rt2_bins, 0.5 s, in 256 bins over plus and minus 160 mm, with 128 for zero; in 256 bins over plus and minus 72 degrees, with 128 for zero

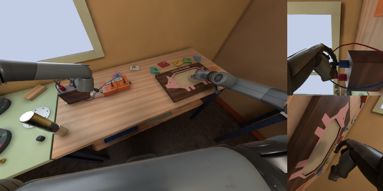R 607 -525 117, 69 -61 -40, 54 79 -28, 28, tips 17 16 108, 27 77 109, 6 44 75, -13 40 66. L 622 375 166, 14 82 -55, -95 -5 -32, 0, tips 14 -37 107, 25 -57 110, 6 -45 62, -14 -43 56. Base. Head -9 53. Camera 123 -11 600, 59 -9 -80, -16 -99 0

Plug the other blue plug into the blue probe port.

0 128 128 128 128 128 128 181 128 128 128 128 128 128 128 128 128 128 128 128 128 128 127 128 128 128 188 126 150 131 130 106 132 128 129 136 128 129 134 128 128 128 128 128
